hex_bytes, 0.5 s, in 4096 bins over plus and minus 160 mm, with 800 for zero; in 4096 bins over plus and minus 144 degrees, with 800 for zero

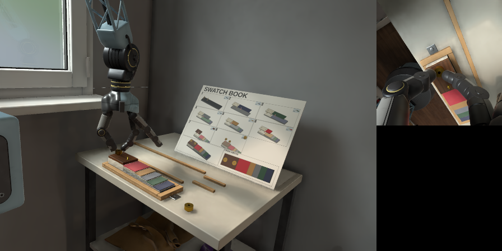R -201 282 808, -1 100 0, 95 1 32, 10, tips 0 -18 176, 30 125 157, 0 15 178, -30 124 157. Camera 1158, 2 24 97, 100 -9 0

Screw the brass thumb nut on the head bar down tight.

80180580B7FD7FD85EFFF8008497F48007F480B8007A17EC800800800
